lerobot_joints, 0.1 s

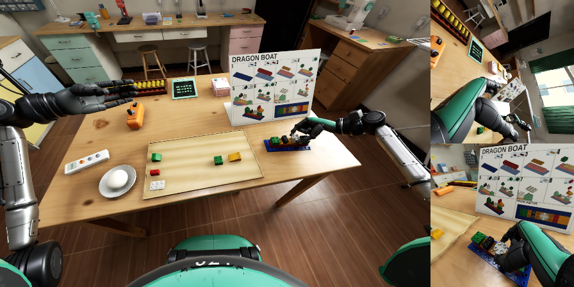R joints 23 52 -7 76 100 -68 -19, 515 -353 54, -16 61 -78, 96 26 0, 13, tips 15 27 124, 15 66 125, 7 44 63, -10 42 56, -22 42 51. L joints 17 27 21 108 97 -76 60, 497 239 299, 0 -99 13, -93 5 37, 96, tips 15 12 123, 21 -106 124, 4 -106 125, -13 -107 122, -28 -104 102. Torso joints 229. Base. Head -2 44. Camera 142 -3 511, 61 -2 -79, -3 -100 0
{"right_j1.pos": 22.7, "right_j2.pos": 51.6, "right_j3.pos": -7.3, "right_j4.pos": 75.6, "right_j5.pos": 99.9, "right_j6.pos": -68.1, "right_j7.pos": -18.7, "right_grip.pos": 14, "right_thumb_x.pos": 15.2, "right_thumb_y.pos": 27.1, "right_thumb_z.pos": 124.1, "right_index_x.pos": 15.0, "right_index_y.pos": 66.4, "right_index_z.pos": 125.2, "right_middle_x.pos": 6.9, "right_middle_y.pos": 44.4, "right_middle_z.pos": 62.6, "right_ring_x.pos": -10.5, "right_ring_y.pos": 42.2, "right_ring_z.pos": 56.0, "right_little_x.pos": -22.0, "right_little_y.pos": 41.7, "right_little_z.pos": 50.8, "left_j1.pos": 17.2, "left_j2.pos": 27.1, "left_j3.pos": 21.4, "left_j4.pos": 107.5, "left_j5.pos": 97.4, "left_j6.pos": -76.1, "left_j7.pos": 59.7, "left_grip.pos": 100, "left_thumb_x.pos": 15.0, "left_thumb_y.pos": 12.0, "left_thumb_z.pos": 123.1, "left_index_x.pos": 21.1, "left_index_y.pos": -105.6, "left_index_z.pos": 124.2, "left_middle_x.pos": 4.0, "left_middle_y.pos": -106.2, "left_middle_z.pos": 125.3, "left_ring_x.pos": -12.6, "left_ring_y.pos": -106.9, "left_ring_z.pos": 121.5, "left_little_x.pos": -28.1, "left_little_y.pos": -104.4, "left_little_z.pos": 102.2, "t1.pos": 228.7, "forward.pos": 0.0, "left.pos": 0.0, "turn_left.pos": 0.0, "pan.pos": -1.9, "tilt.pos": 44.4}

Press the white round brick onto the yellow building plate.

{"right_j1.pos": 22.9, "right_j2.pos": 51.2, "right_j3.pos": -7.5, "right_j4.pos": 74.9, "right_j5.pos": 99.7, "right_j6.pos": -68.0, "right_j7.pos": -19.3, "right_grip.pos": 0, "right_thumb_x.pos": 19.8, "right_thumb_y.pos": 64.5, "right_thumb_z.pos": 107.4, "right_index_x.pos": 22.1, "right_index_y.pos": 29.4, "right_index_z.pos": 107.3, "right_middle_x.pos": 6.9, "right_middle_y.pos": 44.5, "right_middle_z.pos": 62.5, "right_ring_x.pos": -10.7, "right_ring_y.pos": 42.5, "right_ring_z.pos": 55.6, "right_little_x.pos": -21.4, "right_little_y.pos": 41.1, "right_little_z.pos": 50.9, "left_j1.pos": 17.2, "left_j2.pos": 27.1, "left_j3.pos": 21.4, "left_j4.pos": 107.5, "left_j5.pos": 97.4, "left_j6.pos": -76.1, "left_j7.pos": 59.7, "left_grip.pos": 100, "left_thumb_x.pos": 15.0, "left_thumb_y.pos": 12.0, "left_thumb_z.pos": 123.1, "left_index_x.pos": 21.1, "left_index_y.pos": -105.6, "left_index_z.pos": 124.2, "left_middle_x.pos": 4.0, "left_middle_y.pos": -106.2, "left_middle_z.pos": 125.3, "left_ring_x.pos": -12.6, "left_ring_y.pos": -106.9, "left_ring_z.pos": 121.5, "left_little_x.pos": -28.1, "left_little_y.pos": -104.4, "left_little_z.pos": 102.2, "t1.pos": 228.7, "forward.pos": 0.0, "left.pos": 0.0, "turn_left.pos": 0.0, "pan.pos": -1.9, "tilt.pos": 44.4}
